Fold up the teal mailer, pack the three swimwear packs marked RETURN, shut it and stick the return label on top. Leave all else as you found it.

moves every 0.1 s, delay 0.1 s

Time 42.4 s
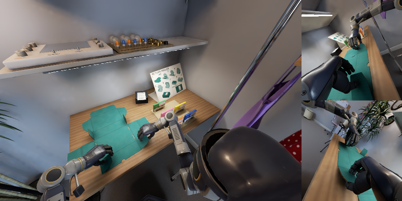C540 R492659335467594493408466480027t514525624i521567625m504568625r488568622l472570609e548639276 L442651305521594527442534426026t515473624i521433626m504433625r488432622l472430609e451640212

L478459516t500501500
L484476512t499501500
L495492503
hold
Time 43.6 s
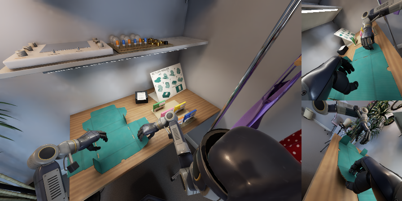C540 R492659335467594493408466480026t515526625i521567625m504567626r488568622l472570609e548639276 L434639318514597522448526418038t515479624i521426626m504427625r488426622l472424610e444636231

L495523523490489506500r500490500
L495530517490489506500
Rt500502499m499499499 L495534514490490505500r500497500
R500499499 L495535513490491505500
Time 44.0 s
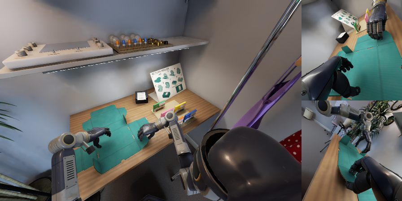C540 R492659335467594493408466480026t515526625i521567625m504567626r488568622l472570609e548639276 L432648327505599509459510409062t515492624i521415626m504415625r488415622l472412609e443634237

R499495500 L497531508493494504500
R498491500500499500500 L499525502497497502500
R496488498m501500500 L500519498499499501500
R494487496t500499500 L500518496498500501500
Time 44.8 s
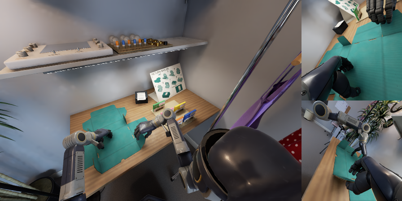C540 R486650332467594493408466479027t514525624i521567625m504567625r488568622l472570609e547638278 L429661332500600500468500405062t515493624i521417625m504416625r488414622l472412609e443633240

R465498478 Lt500498501i499495501
R465510478 Lm499496502
R471519483 Lt500497501i499494501
R479523488t501502499 Lt500498500
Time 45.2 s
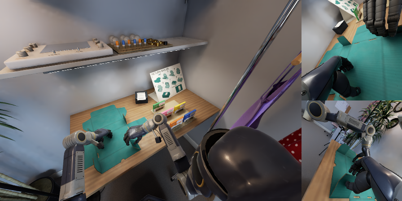C540 R472651323467594493408466479027t515525625i521567625m504567625r488568622l472570609e545639275 L429661332499600500468500405062t515493625i521417625m504416625r488414622l472412609e443633240

R487519493 Lt500498500i499494500m499496501
R493508497 Li499493500
R497482503 Lm500496501
R500459510 Lt500498500m500495501
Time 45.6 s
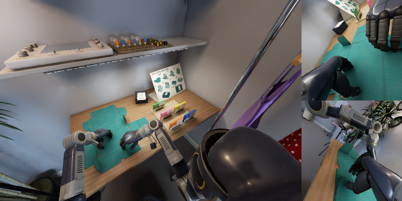C540 R467656320467594492408466479025t515527624i521567625m504567625r488568622l472570609e544640271 L429661332499600501467500405062t515492625i521416625m504415625r488414622l472412609e443633240

R500455523500501500500 Li499493500
R501463536t500499500 Li499492500
R511480543499503500500e507487539
R524495546499505500500
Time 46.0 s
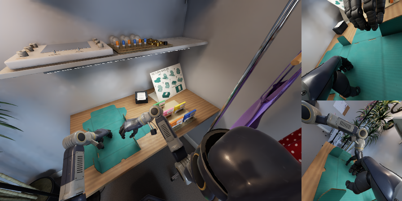C540 R468638331467594494408466480025t515527624i521567625m504567625r488568622l472570609e545637287 L429661332500600501467500405062t515492624i521416626m504415625r488414622l472412609e443633240

R531502546500506500500
R532504545500506500500 Li499492500
R532506545500506500500
R532508545500507499500 Li499491500
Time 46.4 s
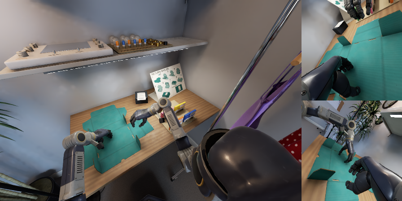C540 R480639348466594495407466487026t515526624i521567625m504567625r488568622l472570609e549633296 L429661332500600501467500405062t515492624i521416626m504415625r488414622l472412609e443633240

R529514542500509498500 Lm499495501
R526522539501511498500
R522531534501513497500
R517535528500514496500 Li499490499
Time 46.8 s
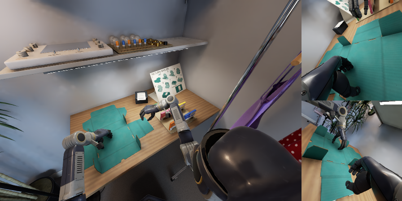C540 R495646369468595501405468502026t515526624i521567625m504567625r488568622l472570609e552629301 L429661332500600501467501405062t515492624i521416626m504415625r488414622l472412609e443633240

R508524516500509497500 Lt500499500
R501509505 Lm500495501
R499502500
Li500499500
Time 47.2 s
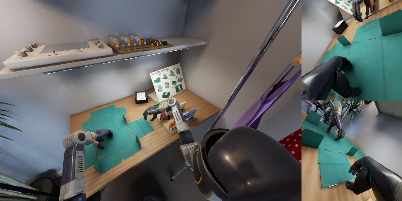C540 R498654374471596504405470512026t515526624i521567625m504567625r488568622l472570609e552630300 L429661332499600500468500405067t515493624i520408625m504416624r488414622l472412609e442633240

Li500501500
Li501502501m499493503
R498501501 Lt499497501i501503501
R497501502 Li501501501m499493503
R497501502 Lt500493500i500503500m499498501
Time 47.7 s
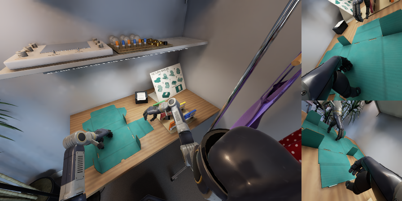C540 R498655374471596504405471512026t515526624i521567625m504567625r488568622l472570609e552630300 L429661332499600500468500405066t515493624i521408625m504416625r488414622l472412609e443633240

Lt500489499i500506500m500501500
Lt500481499i500510500m500503500
Lt501479498i500512500m500504500
R499502500 Lt500483499i500510500m500502500
R498509500 Lt500486500i500508501
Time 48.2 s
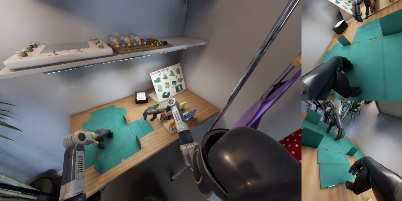C540 R498655374471596504405471512026t515526624i521567625m504567625r488568622l472570609e552630300 L429661332499600500468500405066t515493624i521409625m505416624r488414622l472412609e443633240

R497514500 Lt500493500m499500501
R497513499 Lt500496501i500506501m499499501
R498508499 Lt500498500i500505500
R497504499 Lt500499500
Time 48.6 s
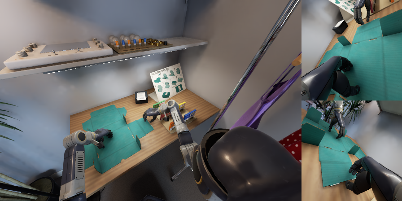C540 R497659374471596504405471512026t515526624i521567625m504567625r488568622l472570609e551630299 L429661332499600500468500405060t515489624i521410625m504417625r488414622l472412609e443633240

R495502498 Lt500501500i500504500
R491501495t499500500 Lm500497501
R490499494 Li500503501
R493494495t500500501
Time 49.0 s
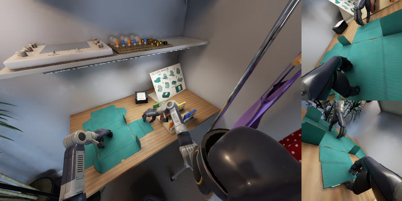C540 R496660373471596504405471512026t515527624i521567625m504567625r488568622l472570609e550631298 L429661332499600500468500405061t515489624i521410625m504418624r488414622l472412609e442633240

R495489497 Lt500501501
R495485498t503503500
R494481496t504504500e503498503
R490479494t505505499 Lt500502500
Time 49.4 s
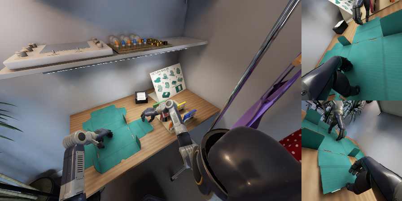C540 R494656372471596504405471512030t512522625i521567625m504567625r488568622l472570609e550631298 L429661332499600500468500405061t515489624i521410625m504418625r488414622l472412609e442633240

R487480492t506507499 Li500502500
R484483490499500500500t508509499
R482487488t509511499
R480490487t510512498
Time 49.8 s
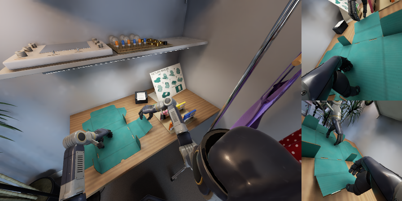C540 R490647370471596505405471512032t510520625i521567625m504567625r488568622l472570609e550630299 L429661332499600500468500405061t515490624i521411625m504418625r488414622l472412609e442633240

R481494488t510513498
R487501491t511514498
Rt510512498 L500518494
hold
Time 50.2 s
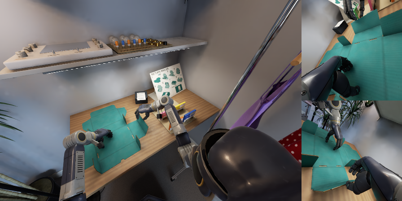C540 R484642366472596505405471512023t516529624i521567625m504567625r488568622l472570609e549631299 L429661332499600500468500405061t515489624i521410625m504417625r488414622l472412609e442633240

Rt503500500
Rt499495502
R498504500t497492503
R503504503t496484503i500505500m500506500r500505500l500505500
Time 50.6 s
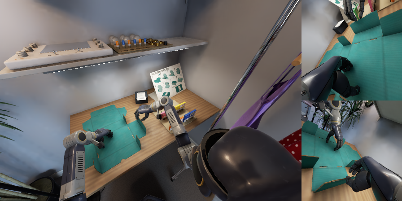C540 R484643366471596504405471512014t522538621i521567625m504567625r488568622l472570609e549631299 L429661332499600500468500405061t515489624i521410625m504417625r488414622l472412609e442633240

R517506513500500503500t495472502i500514500m500514500r500514500l500513500
R528512521501500505500t496465501i500517500m500514500r500514500l500517500
R526523519501500504500t498471499m500513500r500512500
R515530512t498492500m500507500r500507500
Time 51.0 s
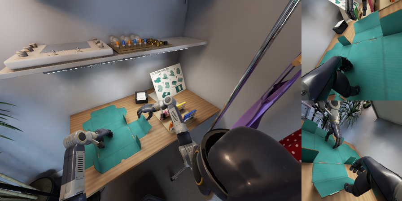C540 R489644369468595504406468512043t517519624i521576626m504576625r488577622l472579610e551630299 L429661332499600500468500405061t515489624i521410625m504417625r488414622l472412609e443633240

R497528499500500502500t499504500
R484517488500499503500t500508501
R478495483501497503500
R476475482501495503500
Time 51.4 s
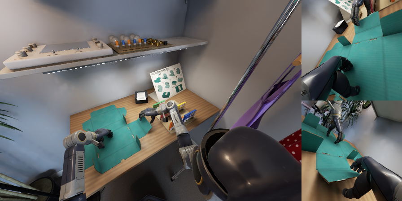C540 R491656371464593504408463511065t515506624i521585626m504585625r487586622l472588609e550632296 L429661332499600500468500405061t515490624i521410625m504417625r488414622l472412609e443633240

R476466483500494503500
R475464484500493504500t500501500
R472466483500493504500e498496508
R469471480500494503500e497497508
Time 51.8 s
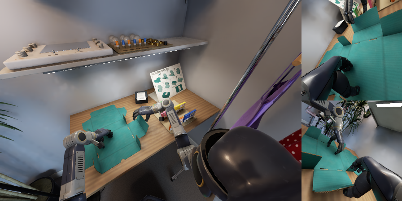C540 R481643364459591502409459502064t515507624i521585625m504586625r487586622l472588609e548632297 L429661332499600500468500405061t515490624i521410625m504417625r488414622l472412609e443633240

R466477478500494502500t501503500
R464483477500493502500t501504500
R463492475500493501500
R463500475499493499500t501504500
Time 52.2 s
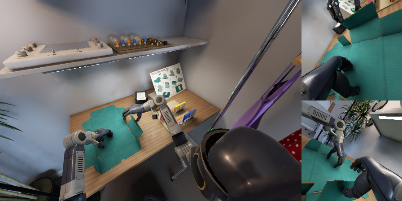C540 R469633355456590498411456495064t515506624i521585625m504586625r487586622l472588609e545630300 L429661332499600500468500405061t515490624i521410625m504417625r488414622l472412609e442633240

R466509477500494498500t501504500
R476510483500496498500
R499498495500500498500
R519486507500504498500t501500500
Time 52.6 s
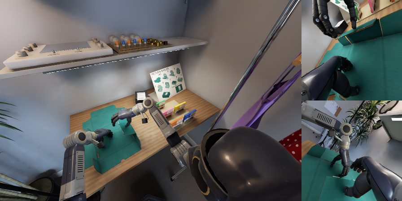C540 R454634344458591493411458486060t515510624i521585625m504586625r487586622l472588609e541630301 L429661332499600500468500405061t515489624i521410625m504417625r488414622l472412609e443633240

R528486515501506498500t501499500
R528492519501506496500
R528497521500506495500t501499500
R528500522500507495500t500499500
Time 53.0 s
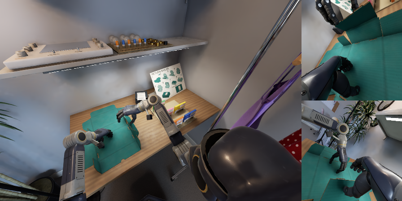C540 R464629350462592497408462492060t515510624i521585625m504586625r487586622l472588609e544629302 L429661332499600500468500405061t515489624i521410625m504417625r488414622l472412609e443633240

R528502522500507495500t500498500
R525503519500506495500e511495505
R514502510
hold
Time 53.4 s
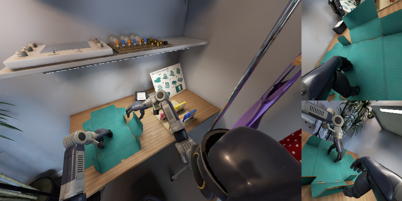C540 R477629359468595501405468501062t515508624i521585625m504586625r487586622l472588609e548628304 L429661332499600500468500405061t515490624i521410625m504417625r488414622l472412609e443633240

hold
R507499486503494498500t500502500i500499500m500498500r500499500l500498500
R516497471507488496500t500511500i500490500m500490500r500490500l500490500
R519497465508486495500t500513500i500488500m500488500r500488500l500488500
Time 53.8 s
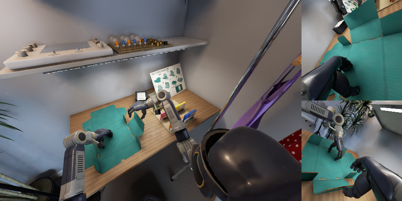C540 R479630358470595502405470498062t515508624i521585625m504585625r487586622l472588609e549628303 L430661332499600500468500405061t515490624i521410625m504417625r488414622l472412609e443633240

R517498466508485495500t500512500i500488500m500488500r500488500l500489500
R511501467509486495500t500510500i500495500r500493500l500491500
R505505468509487494500t500502500i500494500m500495500r500494500l500496500
R499508469510487494500t500502500m500496500r500495500l500497500
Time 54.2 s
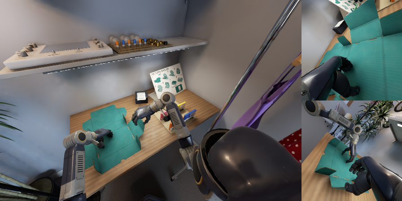C540 R487629343476597509406478475034t515522624i521572626m504571625r488572622l472573610e551631297 L429661332499600500468500405061t515490624i521410625m504417625r488414622l472412609e443633240

R495510470511488494500i500498500m500499500
R493513471511488494500t501511498i500495499m500497499
R492516474510489494500t500502500i500498500m500499500
R493524484507493496500t500509498i500494499m500496499
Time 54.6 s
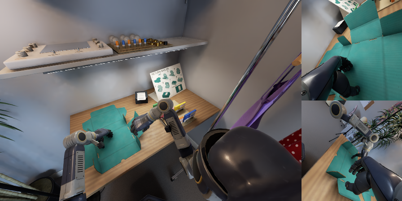C540 R486633331481596521411493455027t516526624i521567625m504568625r488568622l472570610e550635289 L429661332499600500468500405061t515489624i521410625m504417625r488414622l472412609e443633240

R494531494503497498500t499497501i500502500m500500501
R496534501m500501500
R497532503500499500500
R498520502
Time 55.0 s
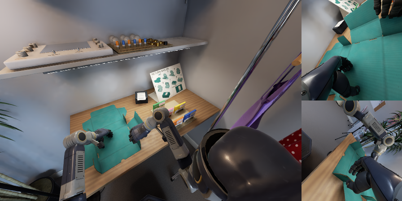C540 R484646327484595526414499449023t515528624i521566625m504567625r488567622l472570610e548638279 L429661332499600500468500405061t515489624i521410625m504417625r488414622l472412609e443633240

hold
hold
R499500500
Rt500504500i500497500m500497500r500495500l500495500
Rt500505500i500496500m500496500r500494500
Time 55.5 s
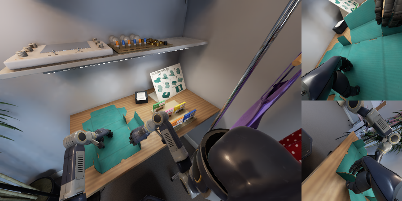C540 R484651327483595526414499448026t515527624i521567625m504568625r488567622l472570610e547639276 L429661332499600500468500405061t515489624i521410625m504417625r488414622l472412609e443633240

Rt500505500i500496500m500496500r500494500l500494500
Rt500504500i500496500m500496500r500494500l500494500
Rt500504500i500496500m500496500r500494500l500494500
Rt500504500i500496500m500496500r500494500l500494500
